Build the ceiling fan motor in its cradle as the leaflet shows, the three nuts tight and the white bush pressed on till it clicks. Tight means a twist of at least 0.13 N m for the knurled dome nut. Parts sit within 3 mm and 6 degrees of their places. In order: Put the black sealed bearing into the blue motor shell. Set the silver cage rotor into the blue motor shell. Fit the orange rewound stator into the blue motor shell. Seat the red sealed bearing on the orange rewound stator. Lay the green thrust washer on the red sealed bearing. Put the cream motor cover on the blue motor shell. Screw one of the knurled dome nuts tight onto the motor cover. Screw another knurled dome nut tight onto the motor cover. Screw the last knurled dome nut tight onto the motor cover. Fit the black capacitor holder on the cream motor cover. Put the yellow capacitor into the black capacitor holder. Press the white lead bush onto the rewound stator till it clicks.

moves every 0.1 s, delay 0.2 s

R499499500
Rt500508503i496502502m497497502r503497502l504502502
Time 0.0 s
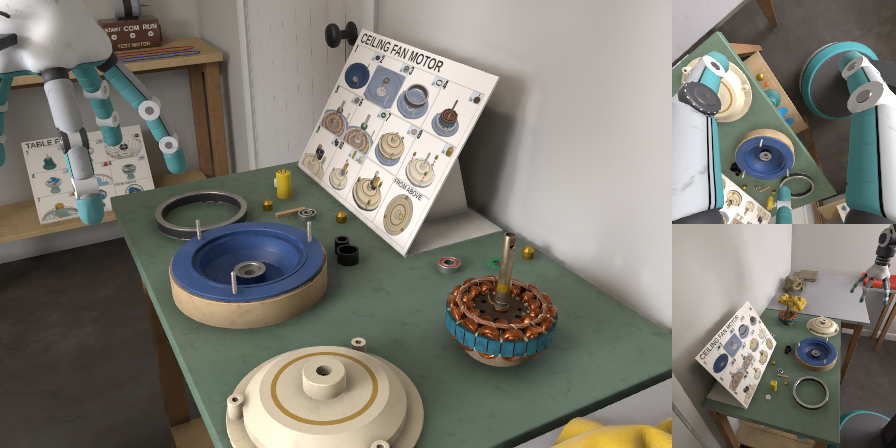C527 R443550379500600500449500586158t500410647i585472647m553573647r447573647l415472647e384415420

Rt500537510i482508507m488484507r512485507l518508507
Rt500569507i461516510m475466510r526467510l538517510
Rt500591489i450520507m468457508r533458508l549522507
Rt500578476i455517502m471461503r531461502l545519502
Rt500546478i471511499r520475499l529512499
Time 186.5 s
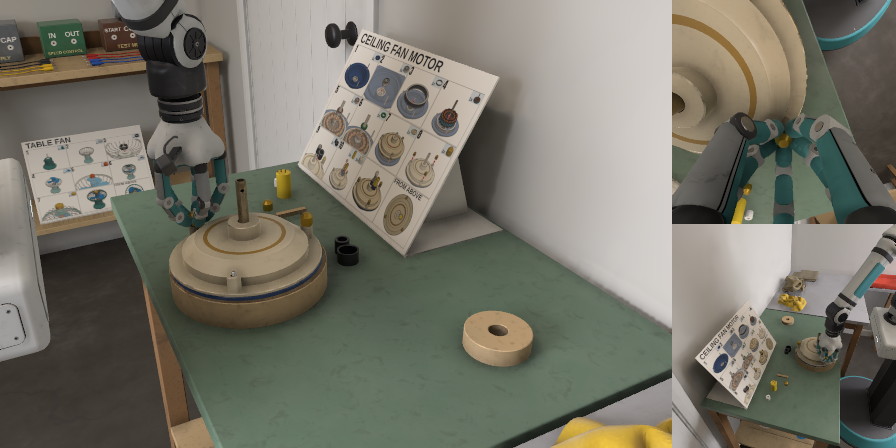C527 R447603464499600500451499587012t500485646i514496646m508511646r492511646l486497647e417461408

R499499498500553500500
R499499498500553500500
R499499498500552500500i491501496l513500494
R499499498500552500500
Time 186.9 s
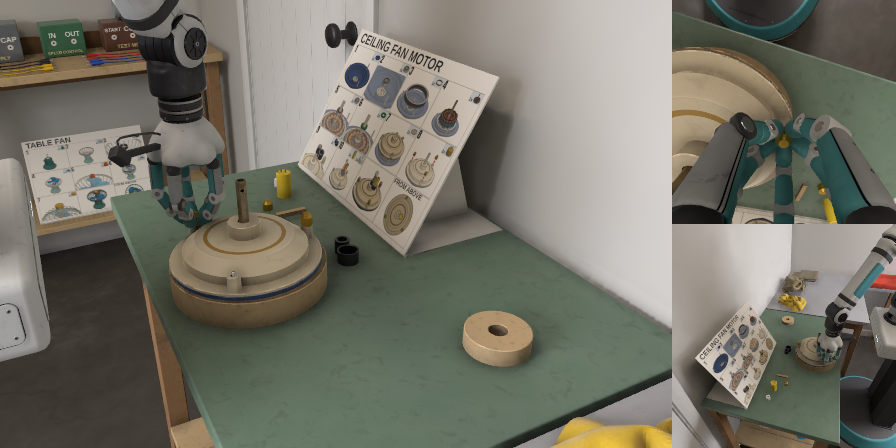C527 R447603464499600500529500596012t500485646i514496646m508511646r492511646l486497647e417461408

R499499498500553500500
R499499498500553500500i490501495m492493495
R499499498500552500500
R499499498500552500500
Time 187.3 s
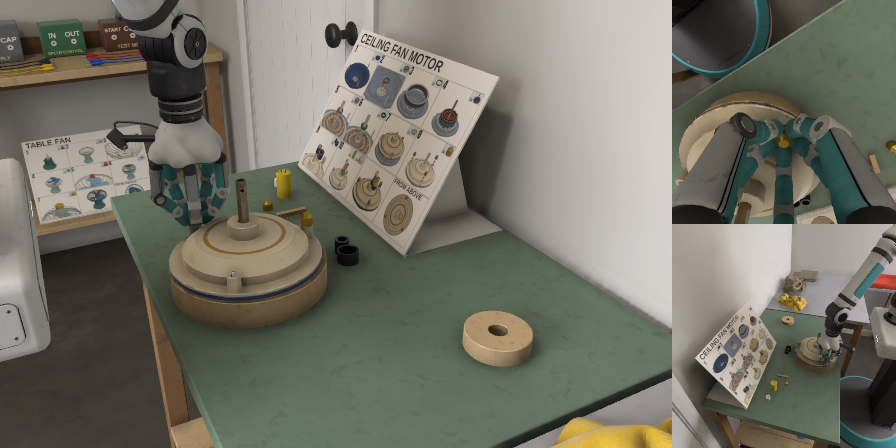C527 R447603464500600500583500555012t500485646i514496646m508511646r492511646l486496647e417461408

R499499499500553500500
R499500499500553500500
R499500499500553500500
R499499499500552500500
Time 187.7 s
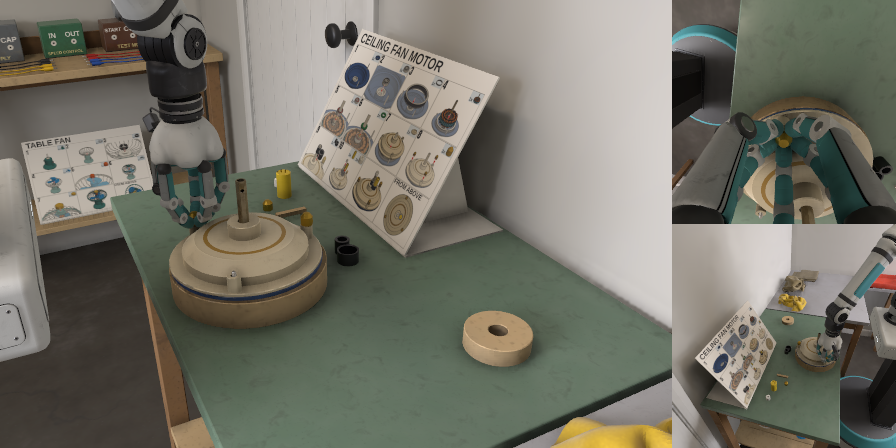C527 R447603464500600500595500469012t500485646i514496646m508511646r492511646l486496647e417461408

R499499499500552500500
R499500499500553500500i490500495m492493494r506493495l513500493
R499500499500553500500
R499499499500552500500
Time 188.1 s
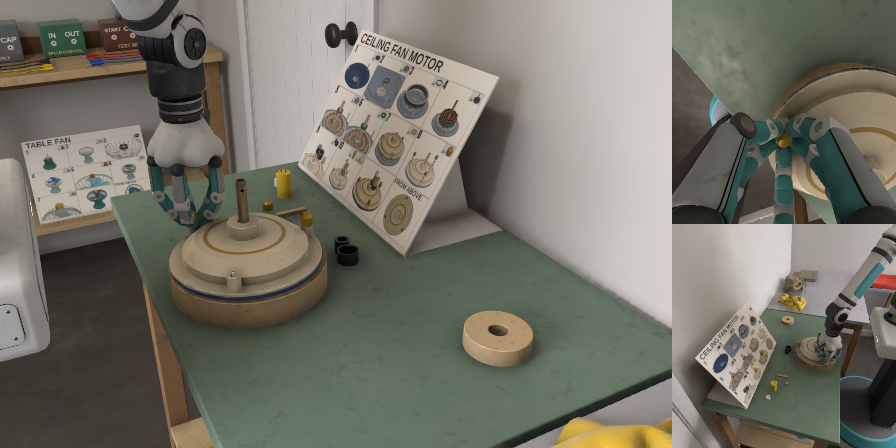C527 R447603463500600500545500411012t500485646i514496646m508511646r492511646l486496647e417461408

R499499499500539500500
R500500500500518500500
hold
R500499499
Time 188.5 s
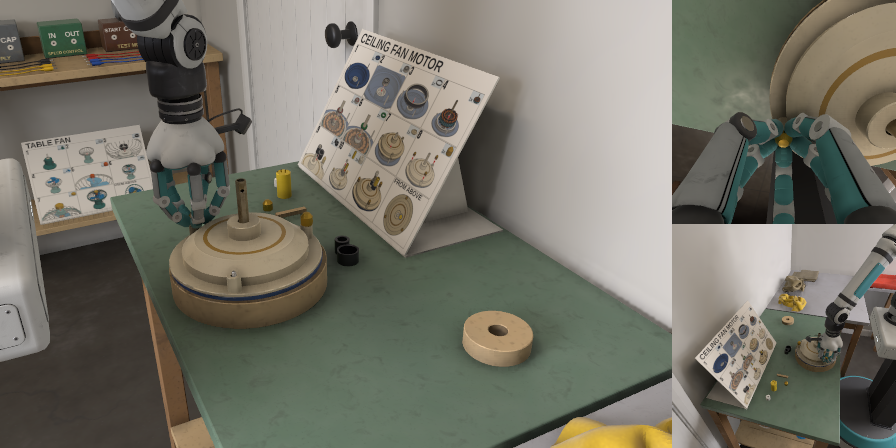C527 R447603463500600500475500403012t500485646i514495646m508511646r492511646l486496647e417461408

Rm493494495l512500493
R500498499t500503498i495500498m496497498r503497498l506500497
R500496499t500499500i500500501m500500501r500501500l501500500
R500495499500486500500i501500500m500501500l499500500
R499496499500465500500m500501500r500501500
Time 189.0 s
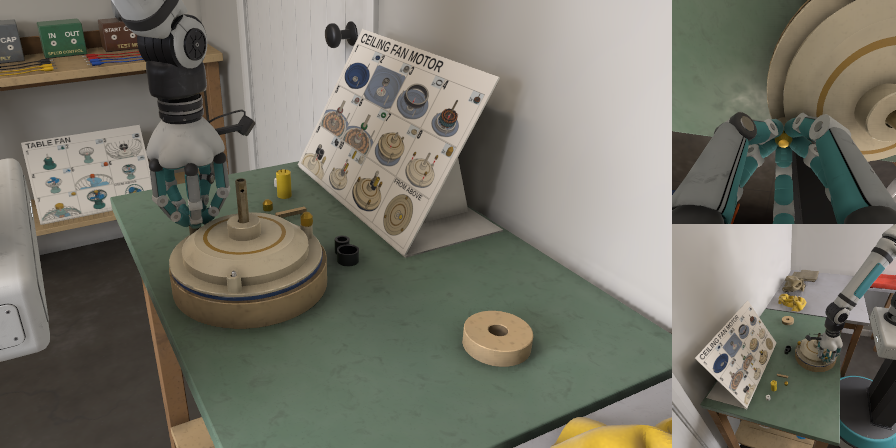C527 R447603463500600500471500404012t500485646i514495646m508511646r492511646l486496647e417461408

R499498499500452500500t500499500i501499499m501501499r500500499
R500499499500449500500i501499499r499501499l499499499
R500499499500449500500t500497499i503499499m502502499r498502499l497499500
R500499499501449500500t500498500i502499500m502502499r498502500
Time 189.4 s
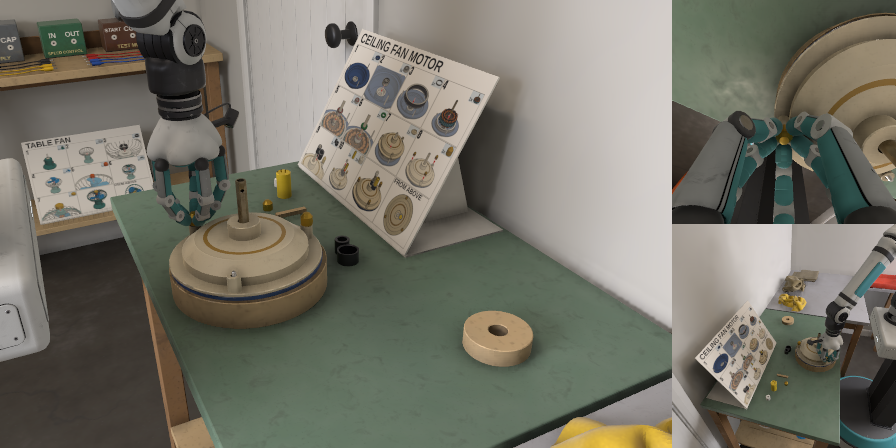C527 R447602463500600499505499400016t500483646i516495647m509513647r491512646l485496647e416460407

R499499499501448501500m502502500r499502501l497499500
R500500498500448501500r499502501
R500500499500449500500i501500500
R500499499500449500500t500499500
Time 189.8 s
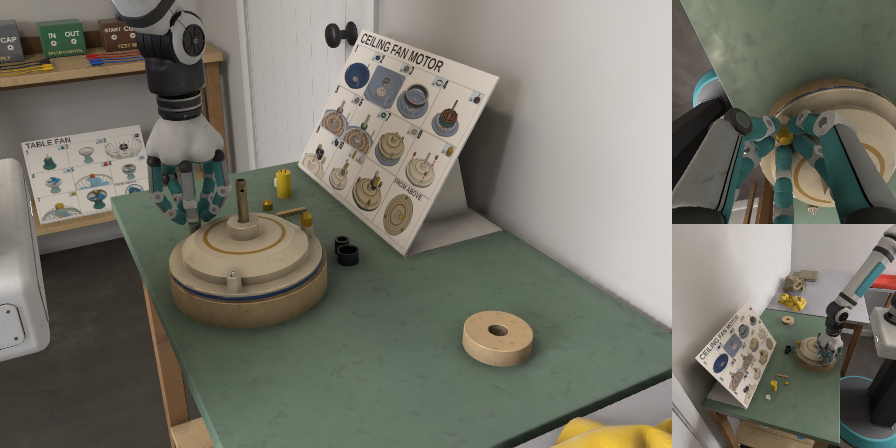C527 R447602464500600500574500432020t500481646i518494646m510515646r489514645l483495647e416460407

R500499499500448500500
R500499499500448500500
R499499499500449500500
R499499499500449500500
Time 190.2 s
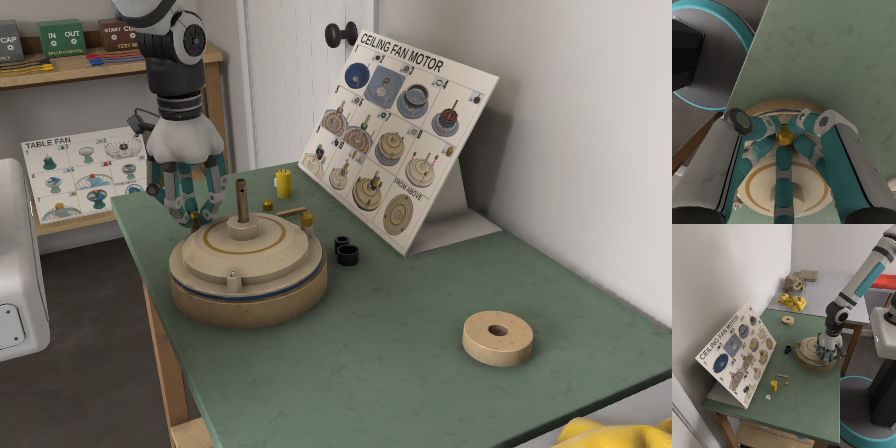C527 R447602464500600500600500504022t500480646i519494646m511515646r489515646l481494647e416460407

R500499499500448501500
R500499499500448501500
R500499499501449500500
R500499498501449500500
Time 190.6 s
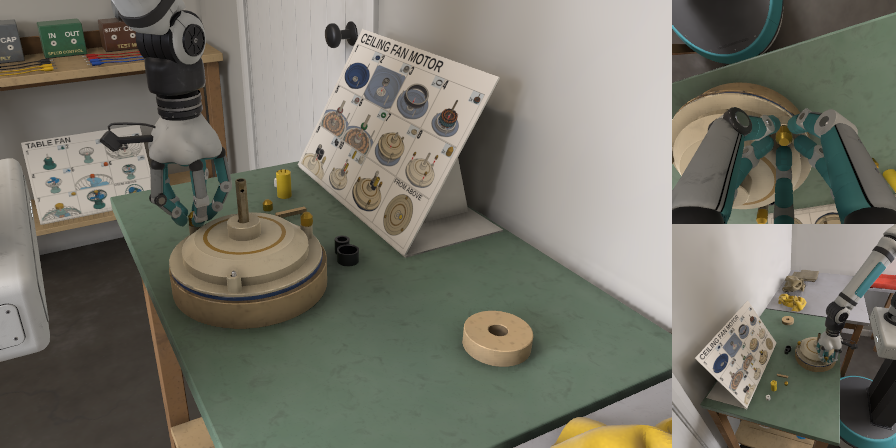C527 R447602464500600499560501580023t500480646i519494646m511515646r489516646l481494647e416460407

R500500498500448500500
R500500499500448500500
R500499499500449500500
R499499499500449500500
